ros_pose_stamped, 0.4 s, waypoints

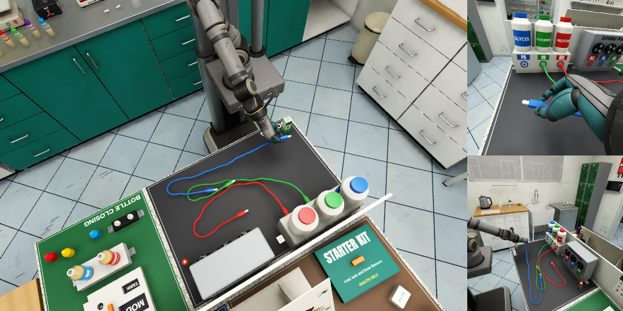R 473 -23 101, 24 57 -78, 90 -44 -5, 4, tips 11 27 104, 15 49 106, 6 37 53. Base. Camera 840 -330 899, -43 14 -89, 43 90 -6
pose: {position: {x: 0.4729, y: -0.0229, z: 0.1005}, orientation: {x: -0.806, y: -0.491, z: -0.266, w: 0.193}}
gripper: {position: 0.0036}
thumb: {thumb_x: 0.0114, thumb_y: 0.0268, thumb_z: 0.1043}
index: {index_x: 0.0153, index_y: 0.0487, index_z: 0.1059}
middle: {middle_x: 0.0057, middle_y: 0.0374, middle_z: 0.0529}
base: {forward: 0.0000, left: 0.0000, turn_left: 0.000}

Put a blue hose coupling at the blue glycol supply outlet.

pose: {position: {x: 0.5146, y: -0.0066, z: 0.1058}, orientation: {x: -0.875, y: -0.358, z: -0.281, w: 0.167}}
gripper: {position: 0.0000}
thumb: {thumb_x: 0.0164, thumb_y: 0.0398, thumb_z: 0.1003}
index: {index_x: 0.0156, index_y: 0.0356, index_z: 0.1008}
middle: {middle_x: 0.0057, middle_y: 0.0374, middle_z: 0.0533}
base: {forward: 0.0001, left: 0.0000, turn_left: 0.000}
